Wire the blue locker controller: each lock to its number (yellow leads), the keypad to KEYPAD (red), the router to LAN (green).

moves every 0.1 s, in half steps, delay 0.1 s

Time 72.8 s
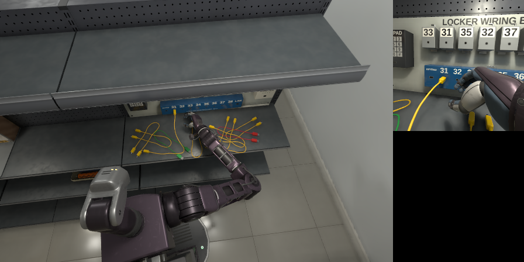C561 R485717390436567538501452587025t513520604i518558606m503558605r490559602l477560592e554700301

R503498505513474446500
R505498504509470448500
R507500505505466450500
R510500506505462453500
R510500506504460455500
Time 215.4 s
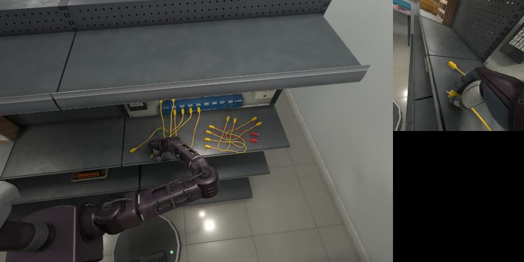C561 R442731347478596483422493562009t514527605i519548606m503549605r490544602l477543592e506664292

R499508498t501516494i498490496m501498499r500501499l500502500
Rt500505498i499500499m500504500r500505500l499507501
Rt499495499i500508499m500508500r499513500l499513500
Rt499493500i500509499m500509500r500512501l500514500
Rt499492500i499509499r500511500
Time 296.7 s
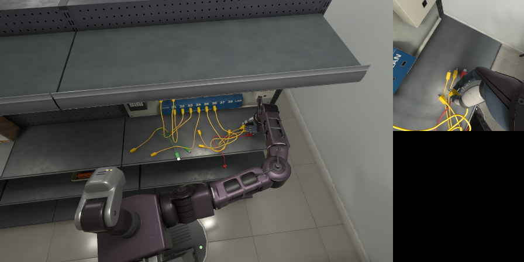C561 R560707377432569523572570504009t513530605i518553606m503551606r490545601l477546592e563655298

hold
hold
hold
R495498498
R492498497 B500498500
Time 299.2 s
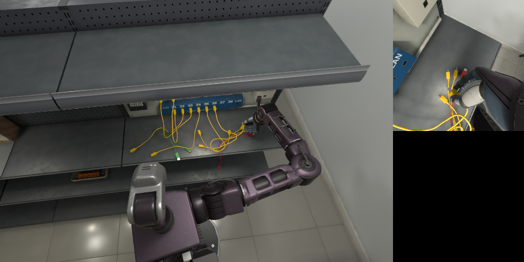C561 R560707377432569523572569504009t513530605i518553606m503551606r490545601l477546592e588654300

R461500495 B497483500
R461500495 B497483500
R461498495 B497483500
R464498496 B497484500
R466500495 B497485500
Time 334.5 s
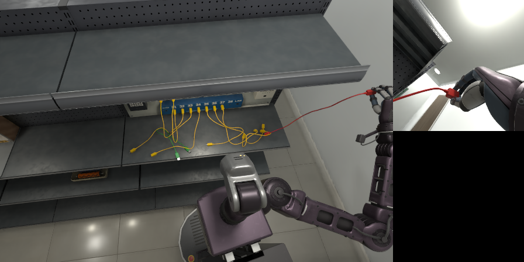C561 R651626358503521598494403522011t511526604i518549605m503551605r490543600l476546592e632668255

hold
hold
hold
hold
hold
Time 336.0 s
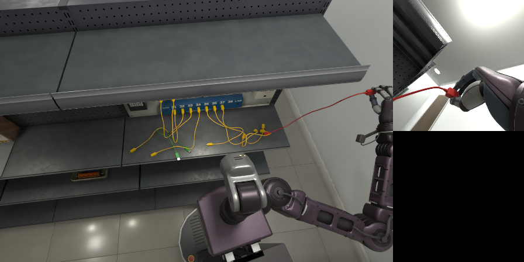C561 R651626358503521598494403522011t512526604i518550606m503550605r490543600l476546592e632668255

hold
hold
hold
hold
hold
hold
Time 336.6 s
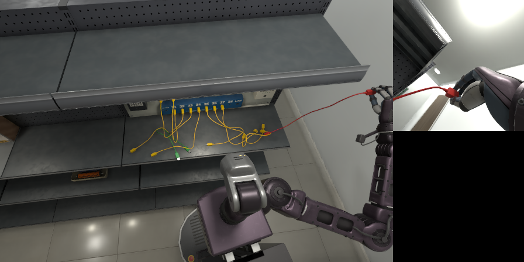C561 R651626358503521598494403522011t512526604i518550606m503550605r490543600l476546592e632668255

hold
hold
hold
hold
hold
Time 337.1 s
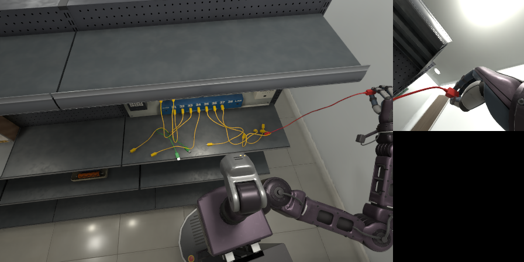C561 R651626358503521598494403522011t512526604i518550606m503550605r490543600l476546592e632668255

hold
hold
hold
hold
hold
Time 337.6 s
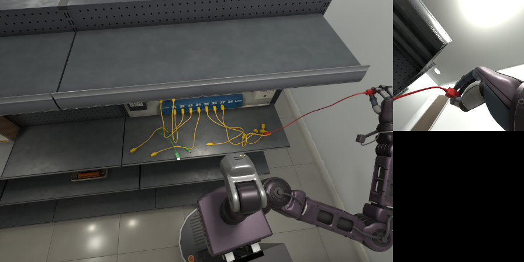C561 R651626358503521598494403522011t512526604i518550606m503550605r490543600l476546592e632668255

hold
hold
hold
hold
Rt506527489i498481491
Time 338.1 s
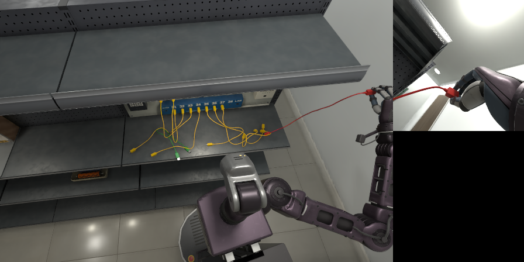C561 R651626358503521598494403522011t512526604i518550606m503550605r490543600l476546592e632668255

hold
hold
Rt505528488i495480490
hold
hold
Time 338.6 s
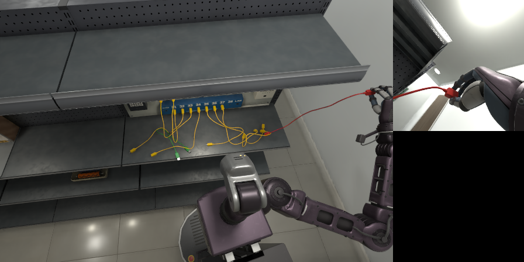C561 R651626358503521598494403522011t513525605i519549605m504549605r490543600l476546592e632668255

Rt506529488i499483492m501492496
hold
Rt503529488
Ri497481490m500494497
hold
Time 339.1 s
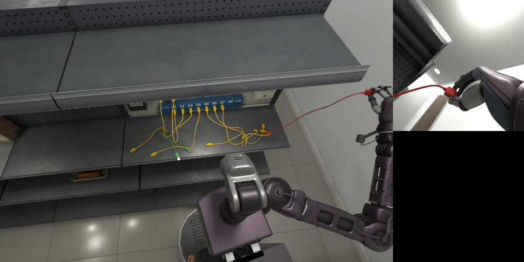C561 R651626358503521598494403522011t515525605i520549605m505549605r490543600l476546592e632668255

hold
Ri499482492
hold
Rt502529488i501484494
Ri503486495
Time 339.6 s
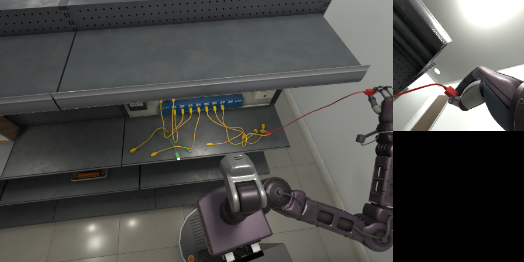C561 R651626358503521598494403522011t516525605i513550605m504548604r490543600l476546592e632668255

Rt499527488i502484494
Ri500480491
hold
hold
Ri496479490m500491496
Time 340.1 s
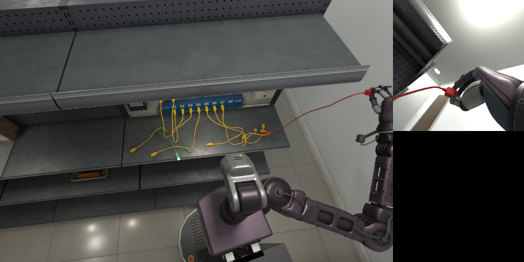C561 R651626358503521598494403522011t511526604i522549605m505551605r490543600l476546592e632668255

hold
R496498509t509527489i496482491m499489495
R493494517i499484493
R490490532
R486486543500502500500
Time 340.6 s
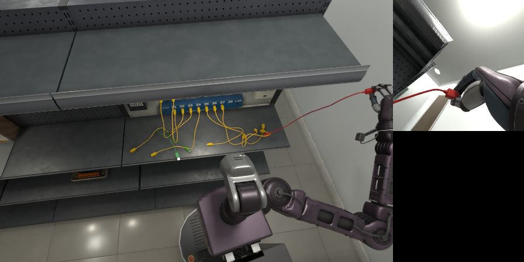C561 R651625360503521598494403522011t511525604i518549605m504550605r490543600l476546592e633667256

R484480556t507528488i498482492
R484474565500504500500
R486466568500504500500
R489458565500506500500t502525490i503487495m501495498r500500501
R493448556502506499500t499528488i503485494
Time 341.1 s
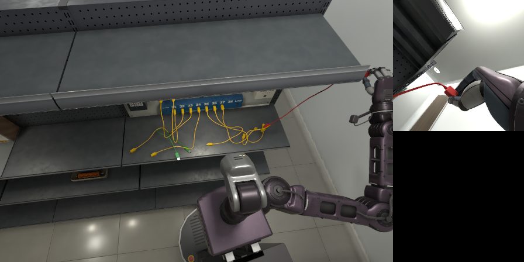C561 R648618376506522597495403522010t517525605i514550605m504547604r490543601l476546592e637659270

R496440549502508499500i502484493
R499440541500508500500i501482492r500499500
R501446533500508500500r500498499
R501454524
R500464518503504501500t504526489i495480491m499490496
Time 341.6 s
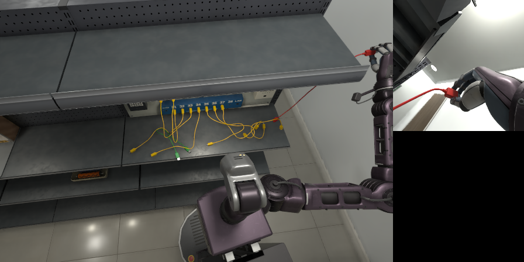C561 R649604386511522597496403522010t509527604i523548605m505552606r490542601l476546592e636646279

R499478512t508526489i493481490m499488495
hold
Rt511526489i498483492
hold
Rt511528488i499484493m500490495
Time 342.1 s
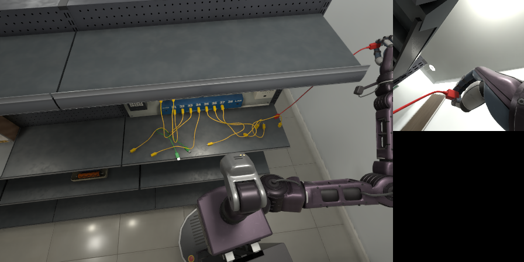C561 R649602388512521597496402521011t510525604i515549605m504550605r490542600l476546592e636644281

Rt506524491i503489496m500494497r500500501
Rt502521493i503491497m500496498r500501501
Rt499520493i503489496
R497498499i501486495r500499500
Rr500499500
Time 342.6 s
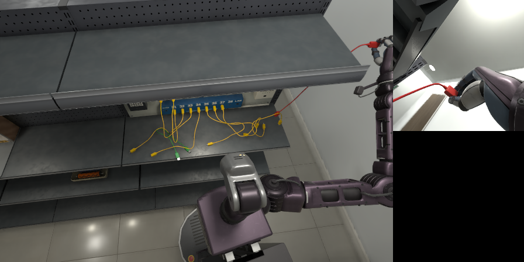C561 R649602388512521597496402521011t514526604i516551606m504549605r490542601l476546592e636644281

hold
hold
hold
hold
Rt500519494r500501500
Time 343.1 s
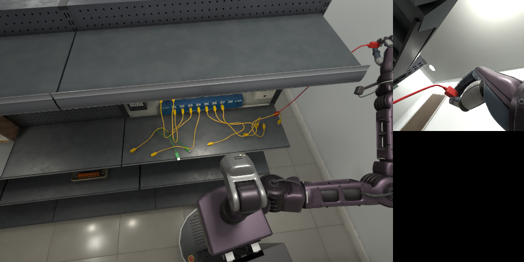C561 R649602388512521597496402521012t514526604i516551606m504549605r490541601l476546592e636644281

hold
hold
hold
hold
hold
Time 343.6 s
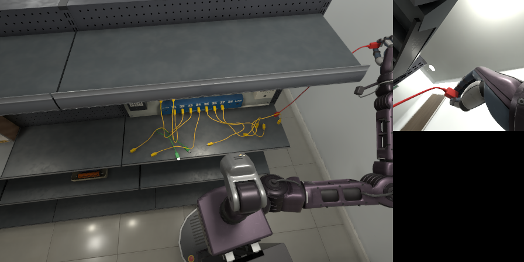C561 R649602388512521597496402521012t511525605i516550605m504549605r490542601l476546592e636644281

hold
hold
hold
hold
hold
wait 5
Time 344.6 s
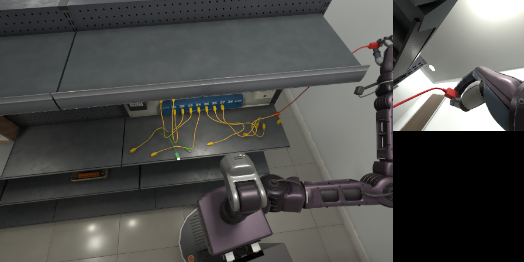C561 R649602388512521597496402521012t511525605i516549605m504549605r490542601l476546592e636644281

hold
hold
Rt504521493i501488495r500499500
hold
hold
hold
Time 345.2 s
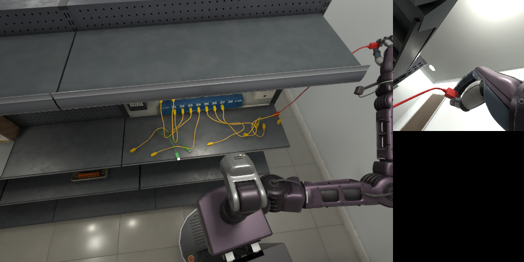C561 R649602388512521597496402521012t511525605i517549605m504549605r490542601l476546592e636644281

hold
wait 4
R495506494
R495516487498500501500
R496528479496498500500
R497538472496496500500
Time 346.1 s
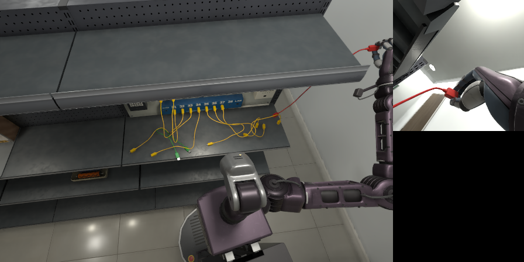C561 R649604386512521597496403522012t511525605i517549605m504549605r490541601l476546592e636645280

R495550464496496500500
R492558459496494502500t505524491i500486495r500501500
R489562458494494501500t506526489i500485493m500494497
R486564460492494502500t506529487i500483492m500493497
R479564464488494499500t505528488r500499500
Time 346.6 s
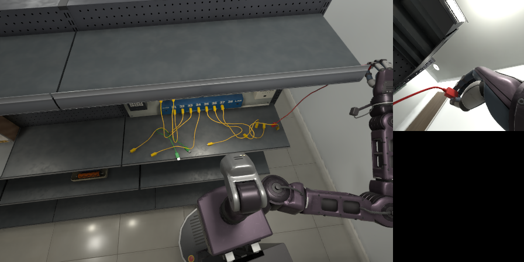C561 R648620375507526596496404526011t512526604i520550605m504550605r490542601l476546592e636656267

R474562468488494499500r500498499
R469562471486494498500t505527488i492482492m500487495l500498500
R466562473485492497500t510522490i490480490
R462560475483492498500t513521491i492478489
R459560478483494498500t513521491i497475489m501494498l501498500
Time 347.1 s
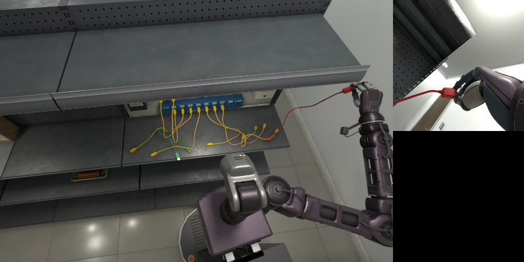C561 R642634368503535593493407536000t508534602i518549605m503543603r490540600l476545592e633660257

R459556483483494498500m501499500
R464546487487494496500t510520492i499478490m500498499
R473534491489496497500
R478526493493498499500t509513496i499481492m499500500r500501501
R487514498496498500500t506507498i500486495m500503502r500502501
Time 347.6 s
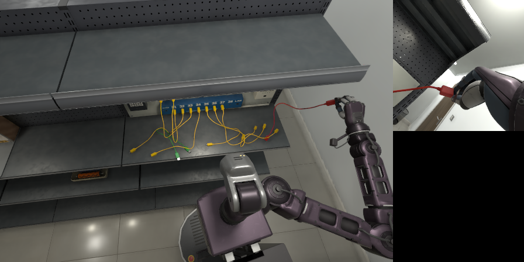C561 R633647363500546589490412546001t513531604i515549606m503540602r490541601l477543592e630659249

Ri502487495
Rt498510497i503490496
Rt497511497i501489496m500501500
hold
hold
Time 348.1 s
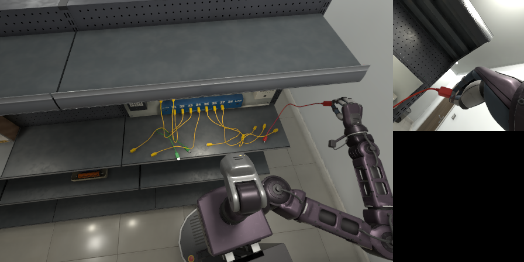C561 R633648363500547588489412547005t514528605i517548606m503543604r490542601l477543592e630659249

hold
hold
hold
hold
hold
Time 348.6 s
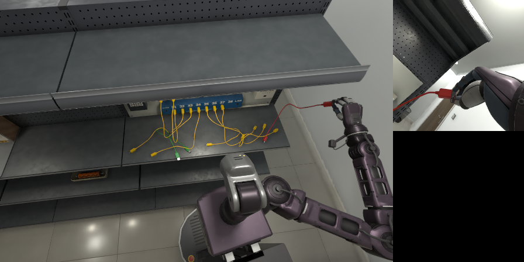C561 R633648363500547588489412547004t512529605i518548606m503543604r490542601l477543592e630659249

R489504508496502502500
R481508519492502506500t503509497
R469514532487504509500t503508497i499490496m500501500
R460518544484506513500i499491496
R449526554480508517500t501507498i499492497
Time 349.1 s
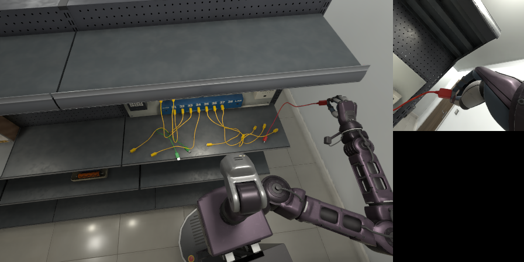C561 R628651368499554584496416554005t513528605i517547605m503544604r490542601l477543592e631653253

R444532561476508519500
R445538563474510520500
R450542560474510523500
R458548553474510523500i500493498
R464552548474508523500t501507498m500501501
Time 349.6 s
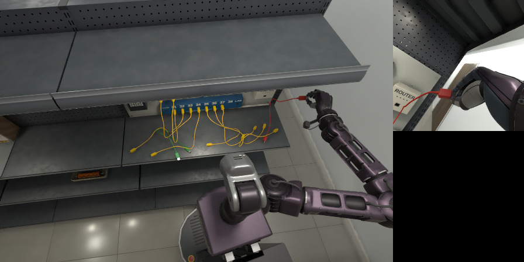C561 R616661382494571571516431571006t512528605i517548606m503544604r490542601l477543592e634640271

R472556542475510522500
R477560539475510522500
R481562537474510520500
R484566533474508520500
R487568532474508523500e498508557
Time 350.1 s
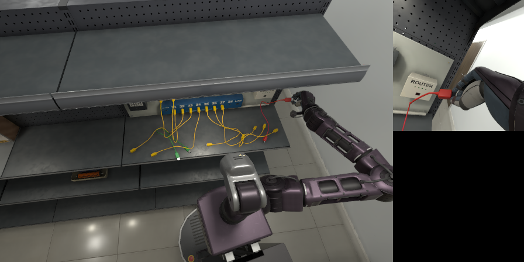C561 R610677392484583554533453582006t512528605i517548606m503545605r490542601l477543592e635640287

R489570531472510524500
R488570529472510524500
R488568529472510524500
R488568529472512524500
R487570527472512524500
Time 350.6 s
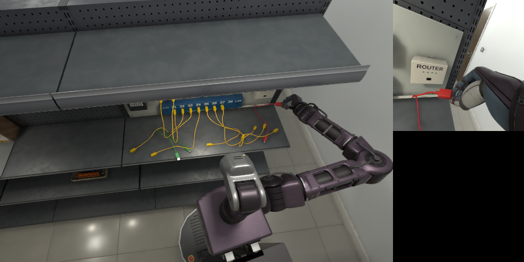C561 R608695399470589534547483586006t512528605i517548606m503545605r490542601l477543592e634647302

R487574523474510523500
R490576519475508522500
R492580515478508518500
R494582510481508515500
R496576505486506512500
